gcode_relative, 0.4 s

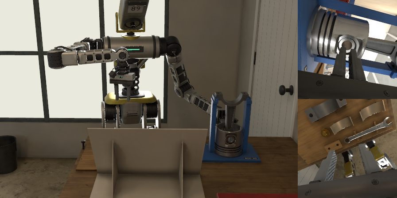R 340 -73 239, 0 -1 -100, -38 -92 1, 45. L 423 406 93, 99 -16 0, 1 0 100, 8. Base. Camera 1928 -198 737, -94 15 -30, 15 99 0

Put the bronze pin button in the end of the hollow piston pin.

T1 G91 G1 X23.9 Y57.9 Z-96.6 A0.0 B0.0 C-18.7 S44.8
T2 G91 G1 X-0.3 Y-0.3 Z0.0 A0.0 B0.0 C0.0 S8.8
